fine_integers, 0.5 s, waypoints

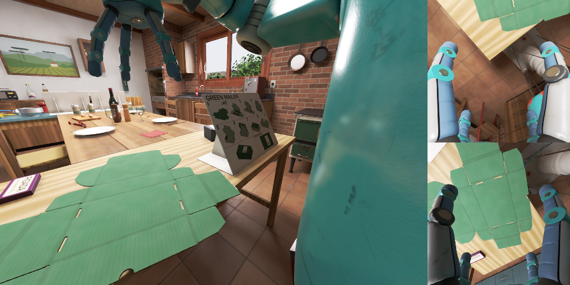R 390 -230 1077, 0 0 -100, 0 100 0, 126, tips 0 -73 123, 72 0 123, 0 72 123, -72 0 123. L 405 99 1166, 0 0 -100, 0 -100 0, 126, tips 0 73 123, 73 0 123, 0 -73 123, -73 0 123. Base. Head -54 20. Camera 130 -75 1047, 55 -76 -34, -81 -59 0
39038,-23022,107651,23,-31405,-18,12610,0,-7255,12322,7237,0,12328,0,7237,12328,-7238,0,12328,40479,9936,116578,-31406,7,28,12610,0,7273,12312,7279,0,12309,0,-7277,12310,-7280,0,12308,0,0,0,-9455,3510

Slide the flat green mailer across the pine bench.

39350,-22995,107550,12,-31402,13,12610,0,-7253,12323,7235,0,12329,0,7235,12329,-7235,0,12329,40732,9996,116477,-31415,5,36,12610,0,7273,12312,7278,0,12309,0,-7277,12310,-7280,0,12308,-1365,508,-1175,-9437,3510
